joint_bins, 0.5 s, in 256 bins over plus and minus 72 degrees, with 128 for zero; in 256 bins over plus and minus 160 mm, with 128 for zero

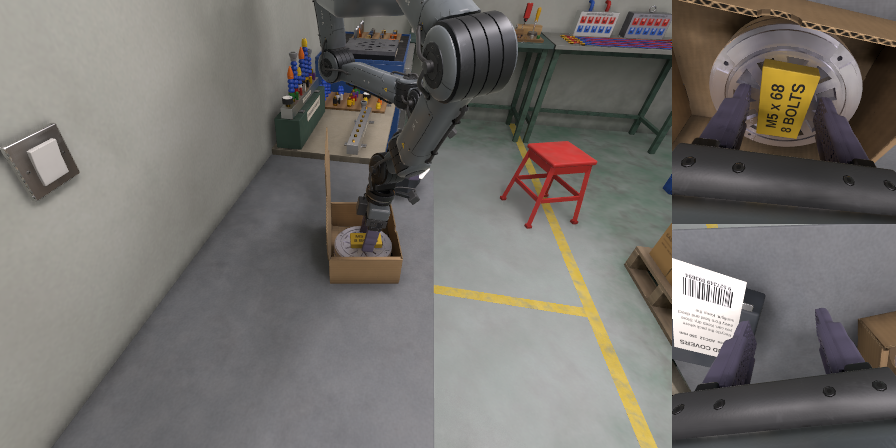R joints -2 -5 -123 87 25 -93 114, -151 124 125, 0 -1 -100, 28 96 -1, 60. L joints -11 71 -86 115 22 -39 61, 51 327 64, 17 -4 -99, 22 98 0, 63. Torso joints 624. Base. Camera 291 1001 671, -18 -76 -62, -97 23 0

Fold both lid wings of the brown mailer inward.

128 128 128 128 128 128 128 162 123 141 126 146 138 124 121 172 128 128 128 128
